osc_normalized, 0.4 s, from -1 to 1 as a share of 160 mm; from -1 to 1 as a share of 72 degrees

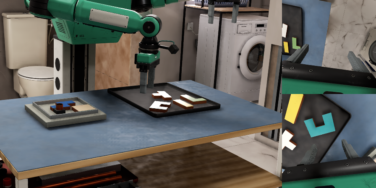R 707 -86 79, 0 -1 -100, 65 -76 0, 70. L 567 344 281, 0 0 -100, 0 100 0, 110. Camera 2019 -911 476, -82 50 -26, 51 86 4

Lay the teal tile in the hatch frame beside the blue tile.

[0.050, 0.169, -0.177, 0.000, 0.000, 0.042, -0.27, 0.000, -0.001, 0.000, 0.000, 0.000, 0.000, -1.00]
